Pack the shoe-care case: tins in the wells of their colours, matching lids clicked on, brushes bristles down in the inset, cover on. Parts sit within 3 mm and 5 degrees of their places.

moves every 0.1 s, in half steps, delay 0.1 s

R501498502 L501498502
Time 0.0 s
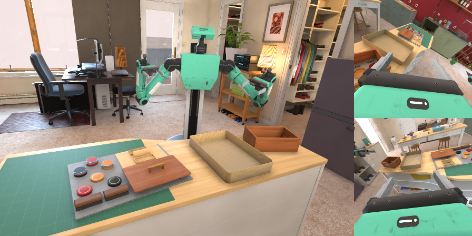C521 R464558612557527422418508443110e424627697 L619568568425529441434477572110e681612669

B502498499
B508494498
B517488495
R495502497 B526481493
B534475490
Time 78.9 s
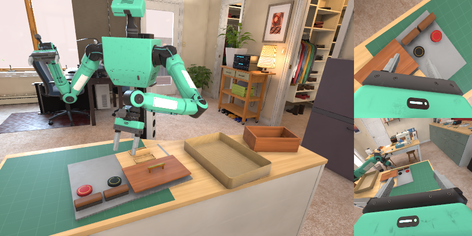C521 R324534523538527412408508462110e305602614 L450608425487592463407501536073e526579503

L470594487499518503500
L489592497499514503500
L501570502498510501500
L503542501
L503518501
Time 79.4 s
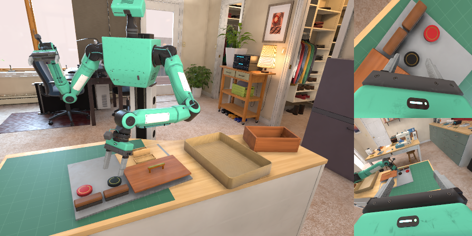C521 R324534523538527412408508462110e305602614 L442629421481592466414501551073e519584504

hold
hold
L503498501
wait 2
L503498501
L504500501
hold
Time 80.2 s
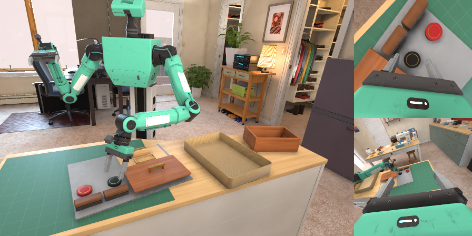C521 R324534523538527412408508462110e305602614 L442631421481592466414501551073e519585504

L503498501
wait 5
L499510503
L499522504500502500500
L499532504
L499534503
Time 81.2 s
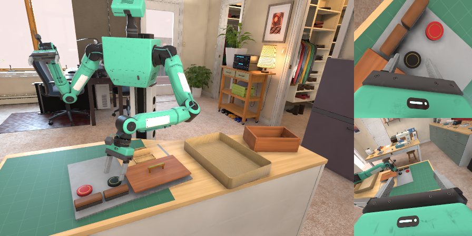C521 R324534523538527412408508462110e305602614 L442634421481592466414501551073e519585505

L499528503
L501518502
hold
hold
L501498502
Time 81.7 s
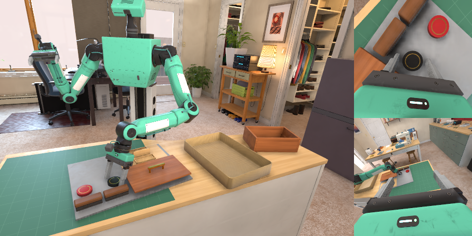C521 R324534523538527412408508462110e305602614 L442640421480592466414501552073e518587506

L501498502501500502472
hold
hold
hold
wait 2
L503480501
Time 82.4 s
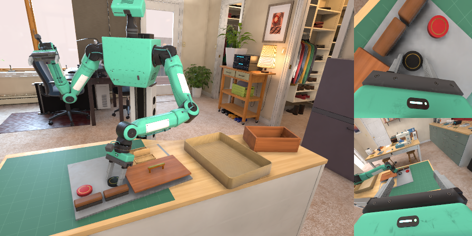C521 R324534523538527412408508462110e305602614 L442640421480592466414500552055e518587506

L508460504500498500500e505496496
L522432510500494500500
L540420520500488500500
L569426530500482500500
L591454539500478500500
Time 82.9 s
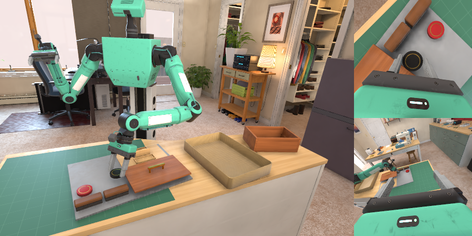C521 R324534523538527412408508462110e304602613 L446628423481592465412500548055e523585506

L603476544500474500500
L608486546500472500500
L609488548500470500500
L609488548500470500500
L606490547502472499500
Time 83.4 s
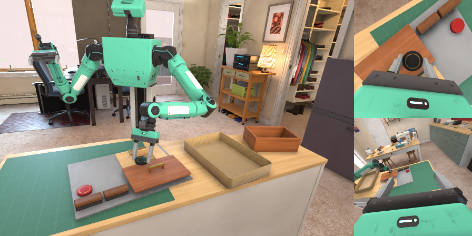C521 R324534523538527412408508462110e304602614 L472620434490592461404501526055e544581518

L606490547502472499500
L606488547500472500500
L606488547500472500500
L609488548500472500500
L607490549502472499500
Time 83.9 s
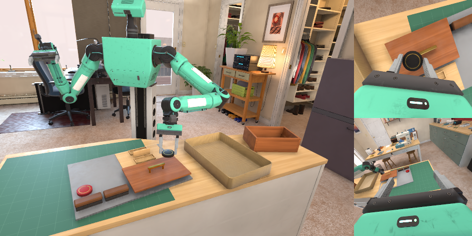C521 R324533523538527412408508462110e304602613 L499617446500592460400501501055e564571534

L607488549501472497500
L605488549500472500500
L609488548500470500500
L607488551500470500500
L607488551500472500500
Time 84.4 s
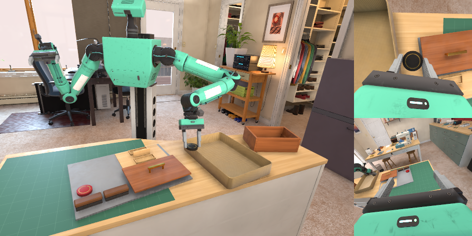C521 R325533523538527412408508462110e304602613 L527615459510591461403501476055e581547549

L605488549502472499500
L603488550502472499500
L605486549500472500500
L606486551500472500500
L607486551502470499500
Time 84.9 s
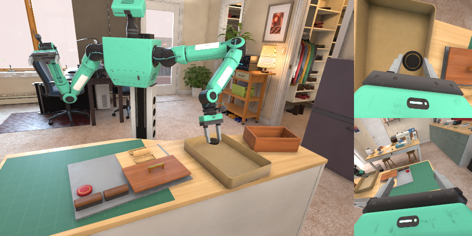C521 R324534523538527412408508462110e304602613 L554612471520591465412501452055e582503551

L606488551502472499500
L606490551499472498500
L606492551499474498500
L605494549500474500500
L605496549500476500500
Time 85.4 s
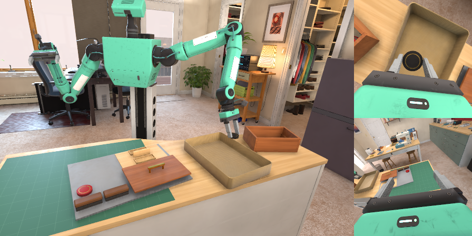C521 R325533523538527412408508462110e304602613 L582609485528591470427501432055e578485556

L603500550500478500500e490478501
L603502550501482497500e491484492
L603506550501482497500e494492487
L606508551500482500500
L606508551500482500500
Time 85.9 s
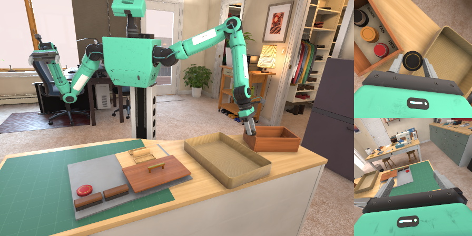C521 R325533523538527412408507462110e304602613 L609609497534591476441501419055e576480556

L605506549499484498500
L602506548499484498500
L605504549499482498500
L603506550500482500500
L603506550500484500500
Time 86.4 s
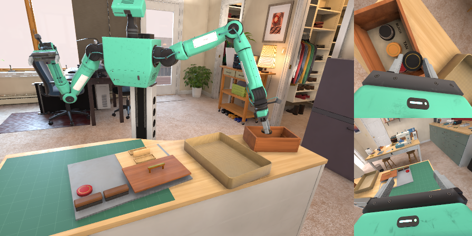C521 R324534522538527412408508462110e304602613 L633611509537591481453501412055e578485558

L600506547500484500500
L595506544501484497500
L583504540501486497500
L561502530499490498500
L539498521500494500500
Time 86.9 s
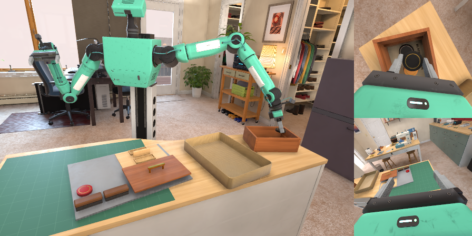C521 R325533523538527412408507462110e304602613 L661614522539591487468501405055e585500567

L516498511
hold
L498498501
hold
hold
hold
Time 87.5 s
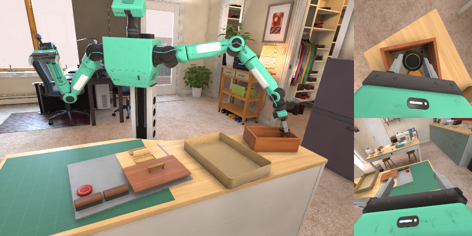C521 R325533523538527412408507462110e304602613 L666614525539591488470501405055e585503568

hold
hold
L495496504
hold
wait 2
L499512503503498497500
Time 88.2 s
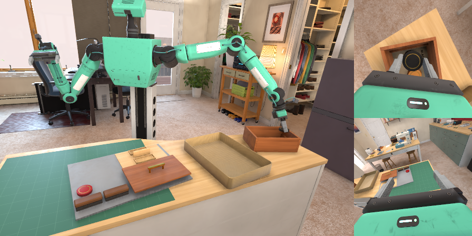C521 R325533523538527412408507462110e304602613 L666614525539591488470501405055e585502568

L497530505505498496500
L497554503503498497500
L499566503
L499562503
L499544503
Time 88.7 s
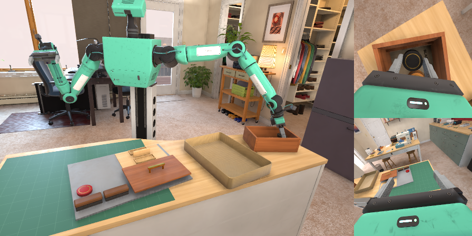C521 R325533523538527412408507462110e304602613 L666626525541591491471503404055e586509563

L499526503
L499516503
L498510501
L496508501502500499510
L496504501500500500509
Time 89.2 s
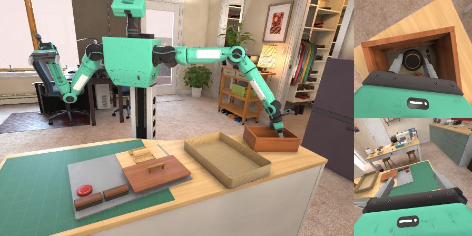C521 R325533523538527412408508462110e304602613 L666632525542590491472503404056e586516561

hold
L499496503
hold
hold
hold
L499480503
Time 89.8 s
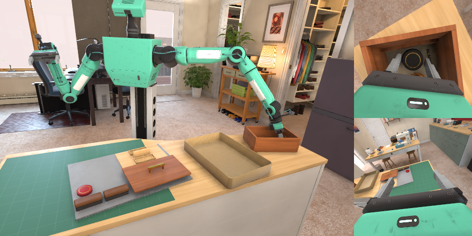C521 R325533523538527412408507462110e304602613 L666633525542590491472503404064e586516560

L499464503
L504468501
L506486498500500500460
L506498498
L503500501
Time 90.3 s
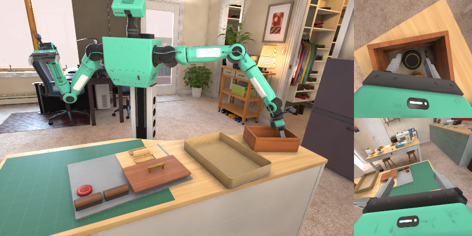C521 R325533523538527412408508462110e304602613 L667628525542590491472503404064e586513562

L499502503
L497504503
L501512502
L502520499
L504526499
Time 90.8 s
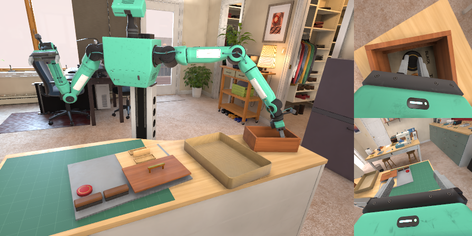C521 R324533523538527412408508462110e304602613 L667630525542590491472503404024e586515561

L502532499
L502532499
L502532499
hold
hold
L498506501
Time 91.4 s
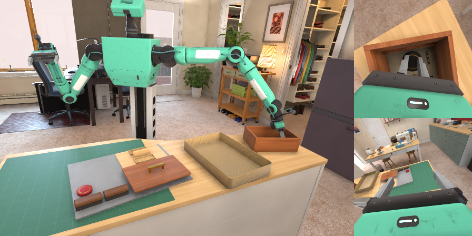C521 R323534523538527412408508462110e305602614 L667631525543590490472502404024e586517560

L494480502
L496462501e501464521
L496442501
L485422499500502500500
L472408492500506500540
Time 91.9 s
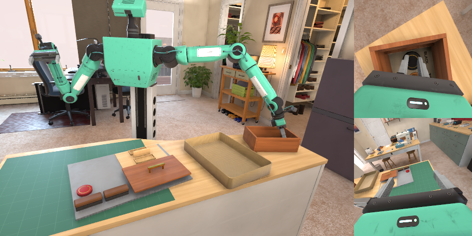C521 R325533523538527412408507462110e304602613 L667625525542590491472503404024e586511564

L446420476500512500540
L418448464501516502538
L401476455501518502500
L394494453501518502500
L392504454501520502500e476458459
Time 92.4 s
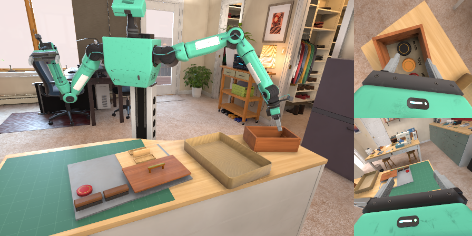C521 R325533523538527412408507462110e304602613 L652609517541590487462504408072e582491565

L394504453500520500500e475462456
L394502453498520501500e475466456
L392502454499520503500
L394502453501520502500
L393504451501520502500
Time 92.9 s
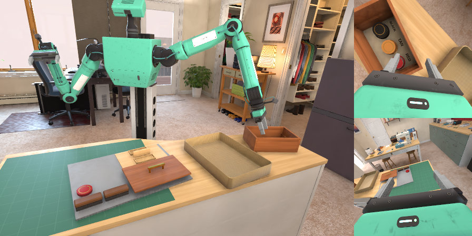C521 R325533523538527412408507462110e304602613 L624610504537591480446504416072e576481554

L393504451498520501500
L394504453498520501500e510518505
L394502453501520502500
L396502452501520502500
L393504451500520500500
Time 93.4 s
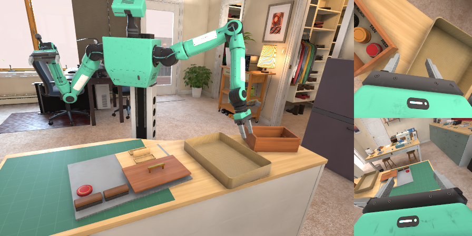C521 R325533523538527412408507462110e305602614 L597612491533591475432504427072e578484556

L394502453500520500500
L394502453501520502500e515552487
L394504453499520503500e513560483
L394504453498520501500e516576484
L391502452498520501500e516598486
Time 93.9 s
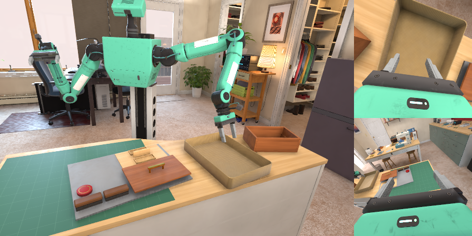C521 R325533523538527412408507462110e304602613 L570613478527591470420504440072e581497554

L393502451500520500500
L394504453501520502500
L396502452499520503500
L395502451498520501500
L396504452498520501500
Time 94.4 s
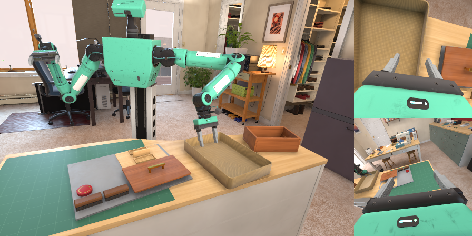C521 R325533523538527412408507462110e304602613 L542615465520592466410503456072e584531552

L393502451498520501500
L391502452500520500500
L391502452500520500500
L392502454498520501500
L394502455498520501500
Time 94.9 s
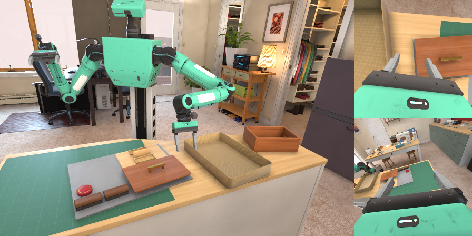C521 R324533523538527412408508462110e304602613 L515616451514592463404503472072e570567540

L394502455500520500500
L394504453500518500500
L394504453498518501500
L394502455499520503500
L396502454499520503500
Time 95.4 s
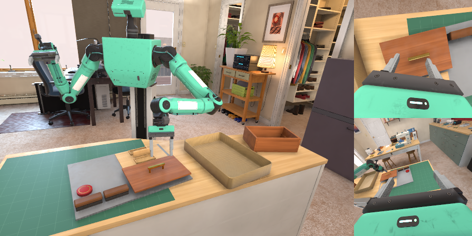C521 R324534523538527412408508462110e304602613 L487618439507592462401503489072e550581523

L394502455500520500500
L394502455500520500500
L394502455498520501500
L394502455499520503500
L394502455499520503500
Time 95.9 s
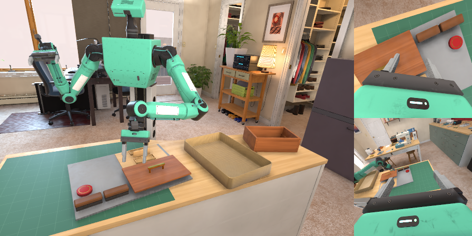C521 R324534523538527412408508462110e304602613 L460619426500592461400503507072e528584508

L396502454500520500500
L404502458500518500500
L436500473498512501500
hold
hold
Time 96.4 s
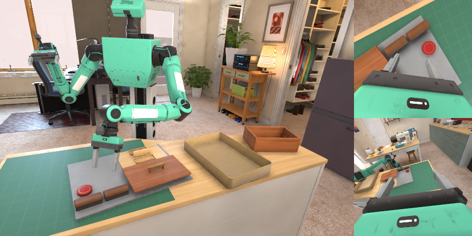C521 R324534523538527412408508462110e304602613 L435620415493592462403502523072e507582498

hold
L503498501501500502500
hold
L480502490500504500500
L441508473500512500500
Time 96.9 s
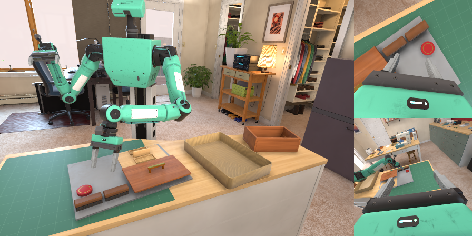C521 R324534523538527412408508462110e304602613 L435620415492592462403502523072e507582498

L415520465500518500500
L420538468500518500500
L444546478500514500500
L473540490498510501500
L493524498
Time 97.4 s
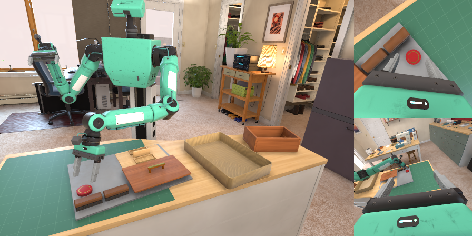C521 R324534523538527412408508462110e304602613 L418628407488593464406502535072e490579493

L501512502499502503500
hold
hold
L503496501500500500500
hold
